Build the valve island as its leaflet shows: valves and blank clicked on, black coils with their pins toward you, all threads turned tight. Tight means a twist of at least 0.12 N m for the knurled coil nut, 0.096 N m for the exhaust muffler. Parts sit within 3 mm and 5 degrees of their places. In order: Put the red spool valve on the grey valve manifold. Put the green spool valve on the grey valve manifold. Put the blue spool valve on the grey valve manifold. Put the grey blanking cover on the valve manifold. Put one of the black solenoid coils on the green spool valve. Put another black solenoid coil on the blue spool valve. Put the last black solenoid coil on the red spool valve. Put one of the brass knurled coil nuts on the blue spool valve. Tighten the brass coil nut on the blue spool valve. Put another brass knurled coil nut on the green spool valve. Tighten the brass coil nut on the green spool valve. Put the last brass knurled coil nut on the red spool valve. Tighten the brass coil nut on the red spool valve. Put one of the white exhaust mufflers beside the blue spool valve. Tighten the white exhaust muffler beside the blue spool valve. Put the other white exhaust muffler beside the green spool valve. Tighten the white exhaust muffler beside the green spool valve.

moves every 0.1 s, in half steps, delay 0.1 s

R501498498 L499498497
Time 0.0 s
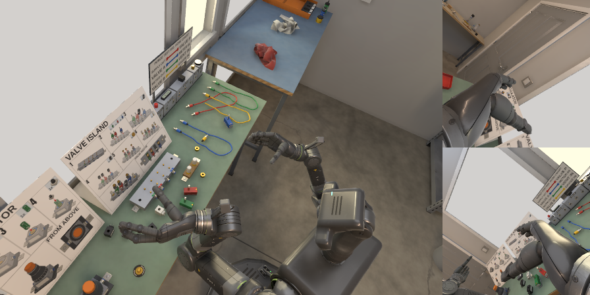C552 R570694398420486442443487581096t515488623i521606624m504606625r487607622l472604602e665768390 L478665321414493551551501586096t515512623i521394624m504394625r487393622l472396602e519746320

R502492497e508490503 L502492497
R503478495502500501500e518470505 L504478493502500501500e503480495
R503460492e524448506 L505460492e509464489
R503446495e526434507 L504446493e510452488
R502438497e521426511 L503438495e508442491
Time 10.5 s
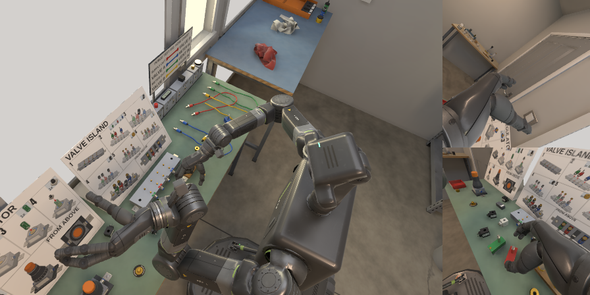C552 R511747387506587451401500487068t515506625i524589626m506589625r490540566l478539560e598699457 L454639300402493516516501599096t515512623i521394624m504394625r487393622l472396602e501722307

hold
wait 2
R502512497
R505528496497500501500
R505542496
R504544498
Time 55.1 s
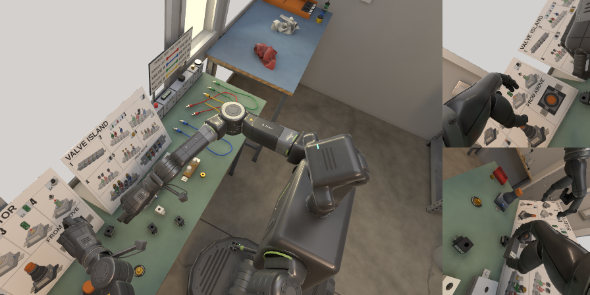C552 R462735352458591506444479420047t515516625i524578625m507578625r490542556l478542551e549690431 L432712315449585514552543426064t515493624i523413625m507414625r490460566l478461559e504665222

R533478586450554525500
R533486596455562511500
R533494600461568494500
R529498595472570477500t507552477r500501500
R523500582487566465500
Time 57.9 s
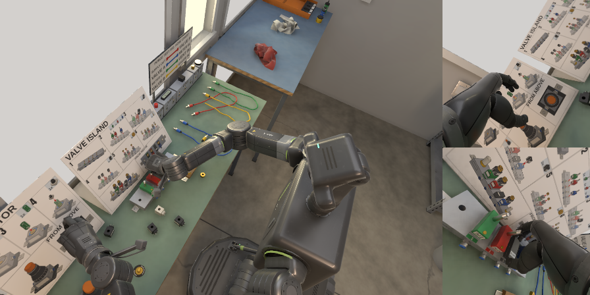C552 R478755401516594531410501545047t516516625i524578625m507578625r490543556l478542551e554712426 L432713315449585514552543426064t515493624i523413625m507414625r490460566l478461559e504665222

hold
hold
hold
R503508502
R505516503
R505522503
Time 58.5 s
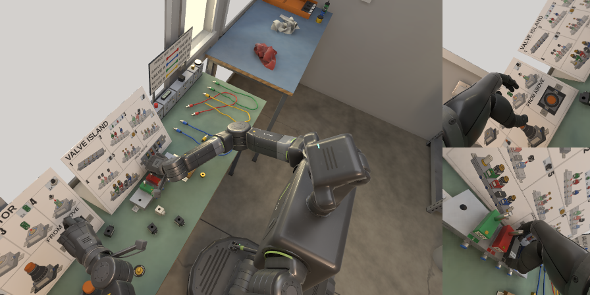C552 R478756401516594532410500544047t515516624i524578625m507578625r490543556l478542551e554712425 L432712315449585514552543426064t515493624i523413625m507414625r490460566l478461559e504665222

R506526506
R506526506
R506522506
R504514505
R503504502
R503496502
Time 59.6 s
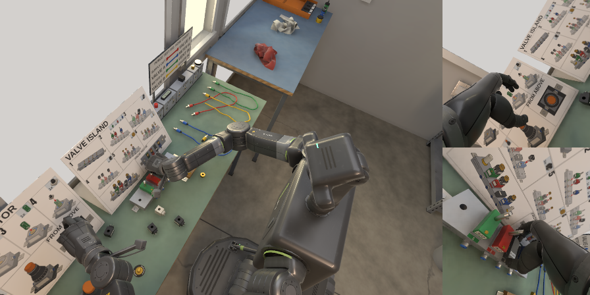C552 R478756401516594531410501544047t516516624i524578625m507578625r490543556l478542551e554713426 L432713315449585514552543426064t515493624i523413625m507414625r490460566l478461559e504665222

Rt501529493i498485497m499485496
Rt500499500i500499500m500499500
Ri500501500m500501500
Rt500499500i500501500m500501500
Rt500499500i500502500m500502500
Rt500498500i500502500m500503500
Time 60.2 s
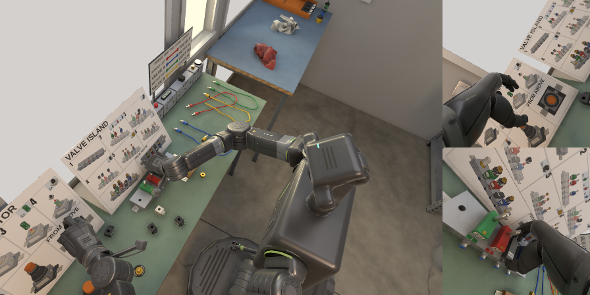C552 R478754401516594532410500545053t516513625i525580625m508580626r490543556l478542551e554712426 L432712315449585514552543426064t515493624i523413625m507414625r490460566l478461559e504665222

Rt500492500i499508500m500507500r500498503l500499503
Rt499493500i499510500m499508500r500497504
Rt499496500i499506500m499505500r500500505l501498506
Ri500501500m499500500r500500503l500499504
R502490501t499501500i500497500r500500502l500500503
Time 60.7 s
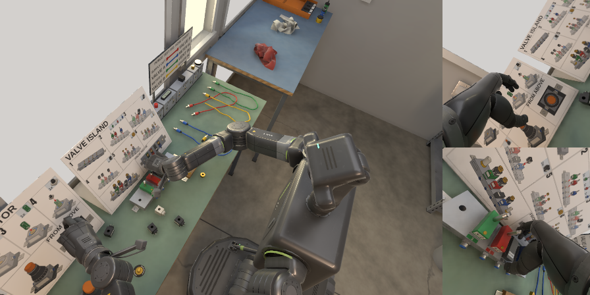C552 R478754401516594531410501545067t515506625i524589626m507587626r490541561l478540556e554712425 L432713315449585514552543426064t515493624i523413625m507414625r490460566l478461559e504665222

R502476501r500500502l500500502
R502456497499496502500t500505500i500496500m500495500r500499504l501499503
R504440491499492502500t500511500i500491500m500490500r500499504e491472511
R507430478493484507500t500511500i500489500m500489500e500472519
R508428462484472521500t500508500i500494500m500494500e518484531
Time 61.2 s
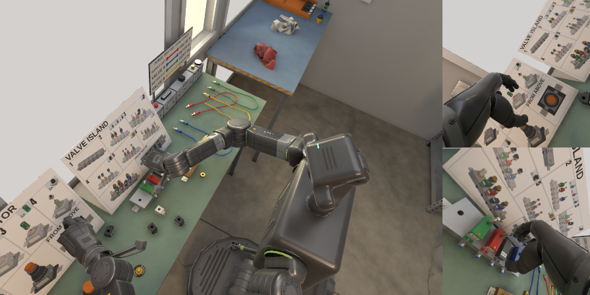C552 R478742398510595530407498537045t515516625i524578626m506576626r490540566l479539560e553708428 L432713315449585514552543426064t515493624i523413625m507414625r490460566l478461559e504665222

R512440453477462532500t500503500i500495500m500497500
R513462451473458542500t500502500m500497499
R513480451472456546500t501513497i499491498m500492497r500501498l500501498
R511490450475456550500t500503499i500498499m500498499r500501500l500501500
R512496441485454550500t500498500i500501500m500502500r500500501
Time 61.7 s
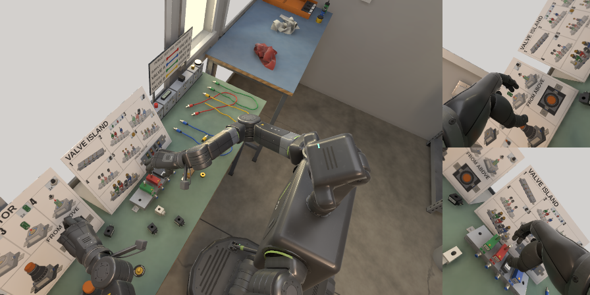C552 R479734384467594505406466505031t515525623i523571624m506571624r490541565l478540559e568713438 L432712315449585514551543426064t515493624i523413625m507414625r490460566l478461559e504665222

R512500427498450544500l500500501
R512502412516444534500m500503501
R508502403534444525500e477490492
R505500401545450508500
R501498410555458485500
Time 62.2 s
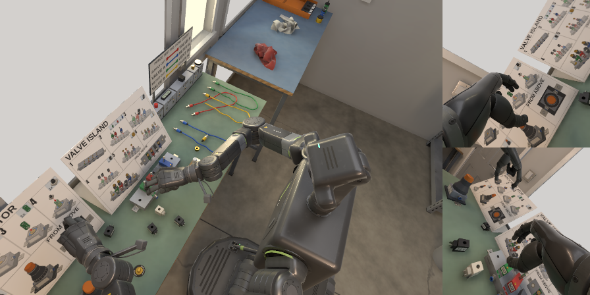C552 R479735363447585503422452460040t515519624i524574625m506575625r490540566l478540560e568714437 L432713315449585514552543426064t515493624i523413625m507414625r490460566l478461559e504665222

R500502419562466471500
R501510422562468466500
R503528428551472469500
R504546446534476481500e446470439
R505552467518482490500
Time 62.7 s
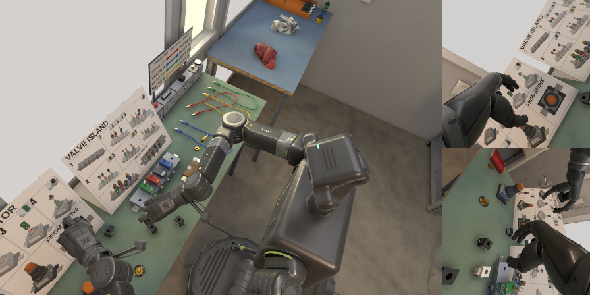C552 R479742345463587532432498427040t515519624i524574625m506575625r490540566l478540560e544698421 L432713315449585514552543426064t515493624i523413625m507414625r490460566l478461559e504665222

R504544486 L505496503500500500500
R505528496
hold
hold
hold
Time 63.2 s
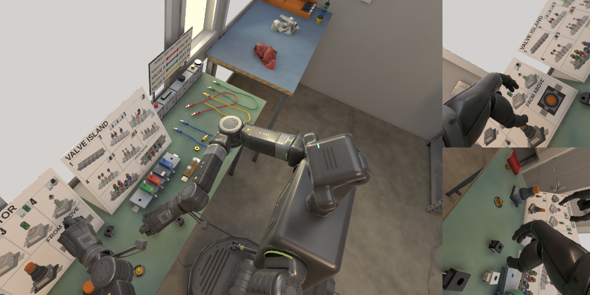C552 R480747344463587533434500425040t515519624i524574625m506575625r490540566l478540560e544700419 L432712315450585514552543426064t515493624i523413625m507414625r490460566l478461559e504665222

L502498501
hold
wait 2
R501512503502500501500
R501528503
R502542501502502501500
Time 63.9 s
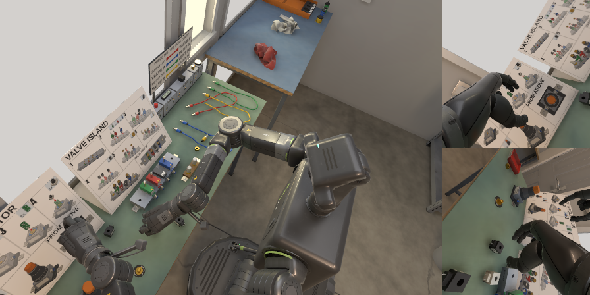C552 R480750344463587533434500425040t515519624i524574625m506575625r490540566l478540560e544702419 L432713315450585514552543426064t515493624i523413625m507414625r490460566l478461559e504665222

R502544501
R503540499
R503534499t500503500i500498500m500497500
R502526501t500509500i500492500m500491500
R502518501t500512500i500489500m500488500
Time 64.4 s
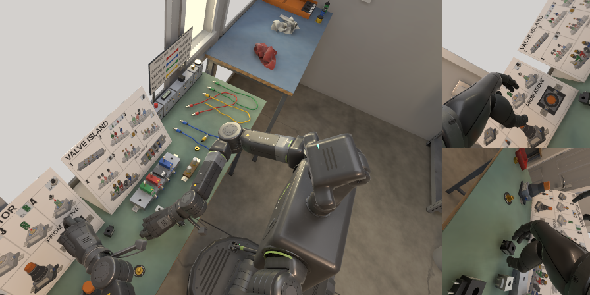C552 R480760344463586534433500426034t515522624i524571625m506571625r490540566l478540560e546708417 L432713315450585514552543426064t515493624i523413625m507414625r490460566l478461559e504665222

Rt500506500i500494500m500495500
Rt500506499m500497499r500500499l501500499
Rt501512496i499496498m499495497r500500497l501500498
Rt502520493i499491497m499491496l501500497
Rt502518494r500500497
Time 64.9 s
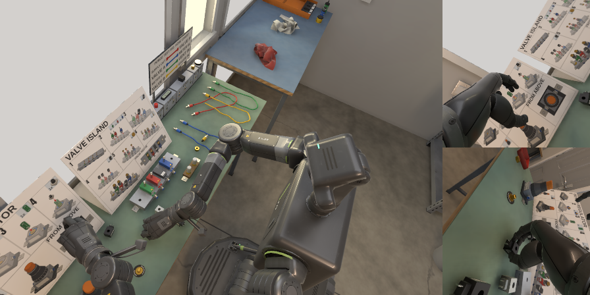C552 R479761344463586534433500426019t515531623i523565625m506565625r490540564l479540558e546708417 L432713315450585514552543426064t515493624i523413625m507414625r490460566l478461559e504665222

Ri499490497m500490496r500500497l500500498
Rr500500497l500500498
Rr500500497l500500498
Rm499491497r500500497l501501498
hold
Rr500501497l500501498
R502492501
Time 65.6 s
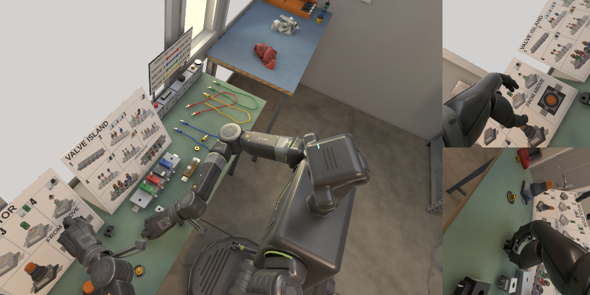C552 R479761344463586534433500426019t516531624i524565625m506564625r490540559l479541554e546708417 L432713315450585514552543426064t515493624i523413625m507414625r490460566l478461559e504665222

R503480502
R503466502t501518494r500501499l500501498
R502456501e490472505
R501448503500498500500e488464507
R500440507r499501499e491462511
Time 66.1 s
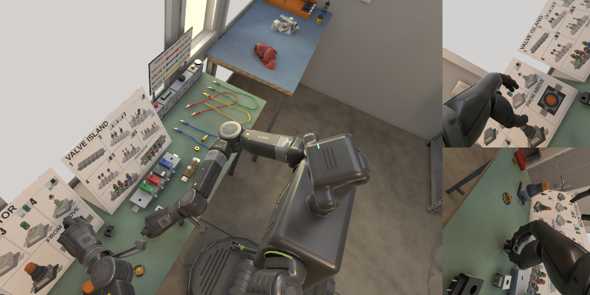C552 R479754344462586534433500426019t515531624i524565625m506564625r490541557l478542551e545703419 L432713315450585514552543426064t515493624i523413625m507414625r490460566l478461559e504665222

R498426518496496502500e498458525
R495412530491492503500
R487412553482484505500
R481424581470476509500
R474446602472474510500
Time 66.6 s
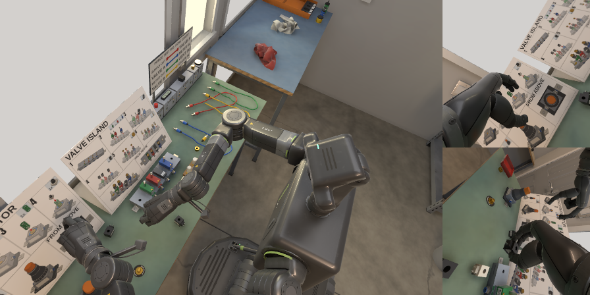C552 R477736351458588523440492420019t515531624i524565625m506564625r490542556l478542551e551693432 L432713315450585514552543426064t515493624i523413625m507414625r490460566l478461559e504665222

R470470612487476508500
R470486602508480503500
R471494586524488496500
R477500569529492492500
R483510556523494494500e494470498
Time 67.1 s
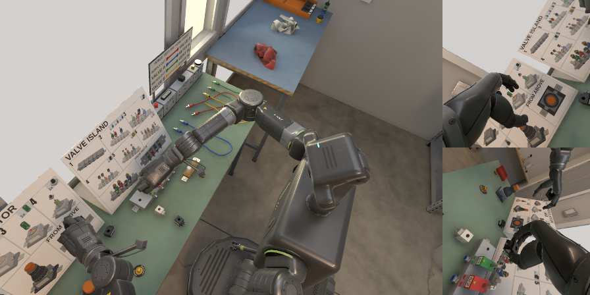C552 R469730375453587516454492412019t515531624i524565625m506564625r490542556l478542551e559682442 L432713315450585514552543426064t515493624i523413625m507414625r490460566l478461559e504665222

R491518540512496496500t500517494r500501500e497490498
R499524521506498499500e500502500
R503522507
hold
hold
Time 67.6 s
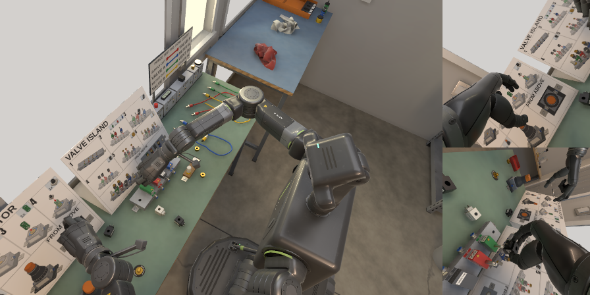C552 R468735382455586522457500410019t514531623i524565625m506564625r490543556l478542551e558682442 L432713316450585514552543426064t515493624i523413625m507414625r490460566l478461559e504665222

hold
hold
hold
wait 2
R502506501499500502500
R502514501496498502500
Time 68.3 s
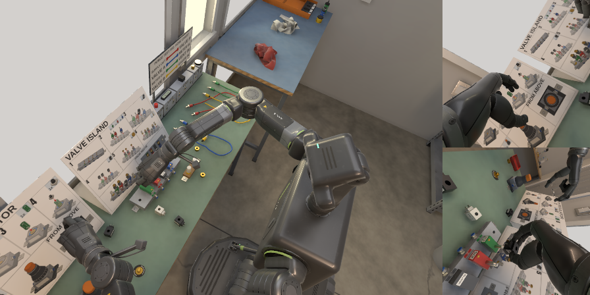C552 R467736382454586522457500410019t514531623i524565625m506564625r490543556l478542551e558682442 L432713315450585514552543426064t515493624i523413625m507414625r490460566l478461559e504665222

R503518502
R503514502
R502508501
hold
R503498499
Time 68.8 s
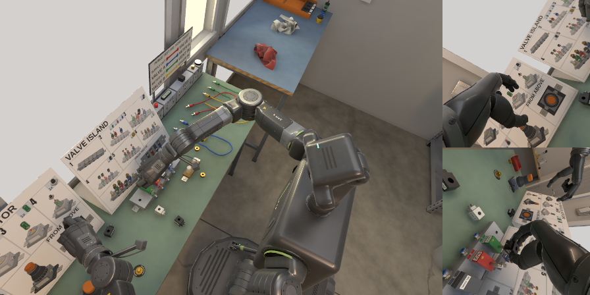C552 R467739382454586520457498410019t514531623i524565625m506564625r490543556l478542551e559685442 L432713315450585514552543426064t515493624i523413625m507414625r490460566l478461559e504665222

hold
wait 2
R502508501
R502520501500502500500
R503528499
R503526499
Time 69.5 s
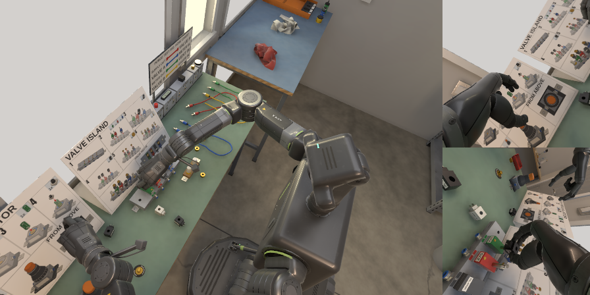C552 R467743382454586521456499410019t514531623i524565625m506564625r490543556l478542551e559687442 L432713315450585514552543426064t515493624i523413625m507414625r490460566l478461559e504665222

R503522499
R502514501
R504508500
hold
hold
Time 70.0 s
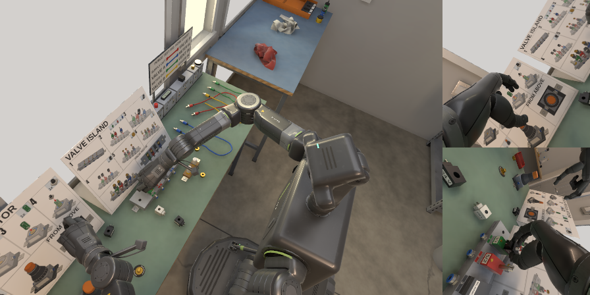C552 R467746382454586521457499410019t514531623i524565625m506564625r490543556l478542551e559689441 L432713315450585514552543426064t515493624i523413625m507414625r490460566l478461559e504665222

R502496501
hold
Rt501509498i499495499m500495498
Rt499500500i500499500m500499500
Rt500499500i500501500m500501500
Rt500499500i500502500m500502500
Rt500499500i500503500m500502500
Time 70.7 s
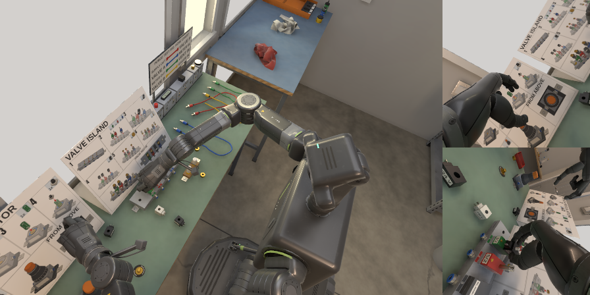C552 R467746382454586521457499410023t514528624i524566625m506566625r490543556l478542551e559689441 L432713315450585514552543426064t515493624i523413625m507414625r490460566l478461559e504665222

Ri500502500
Ri500501500m500501500
Ri500499500
R502490501t500498500i500499500m500501500r500499502l500498504
R502478501t501498500i500501500r500498506l500499503
R510464495497500501500t501498500r500499504l501498506
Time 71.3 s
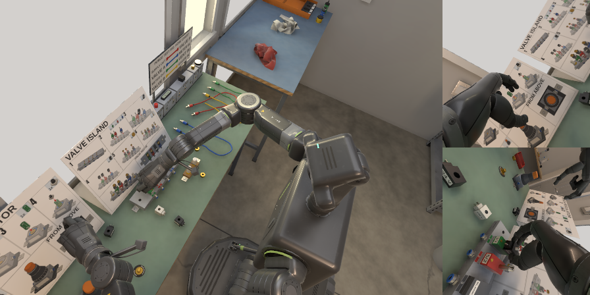C552 R467745382454586521457499410026t514527624i524567625m506568625r490542557l478541553e559688441 L432713315450585514552543426064t515493624i523413625m507414625r490460566l478461559e504665222

R528458482493502503500l501499503
R551464466482502502500t500494500i500506500m501506500r500500502l500500503
R574480452468500505500l500500502
R590494439466502504500t500495500r500500502
R597500432478508500500m500502500r500500502l500500502
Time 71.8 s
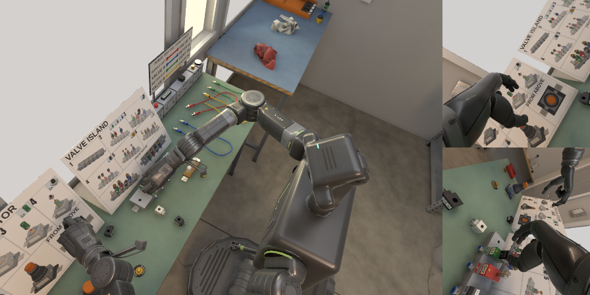C552 R480738372451587506456481412038t515521624i524574625m507574625r490541563l478540558e567692447 L432713315450585514552543426064t515493624i523413625m507414625r490460566l478461559e504665222

R595500423500514496500r500500502
R592502421524518492500r500500502l501500501
R580510428534520491500e434522440
R564526446530518493500r500499501
R542538468519512496500r500499501
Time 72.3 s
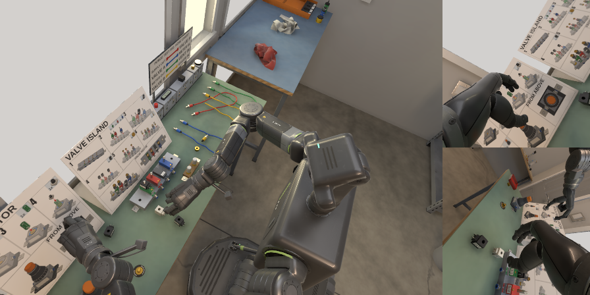C552 R500740356457588523444494417040t515520624i524574625m506574625r490541565l479540559e560702438 L432713315450585514552543426064t515493624i523413625m507414625r490460566l478461559e504665222

R524540485
R509526497
R504512500
hold
hold
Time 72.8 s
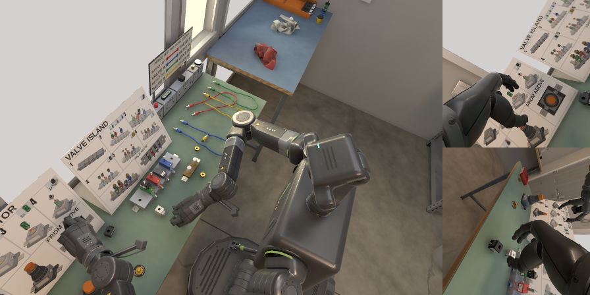C552 R504747353460587529441500419040t515520624i524574625m506574625r490540566l479540559e559706434 L432713316450585514552543426064t515493624i523413625m507414625r490460566l478461559e504665222

hold
hold
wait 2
R502512501
R500528500500498500500
R502542501
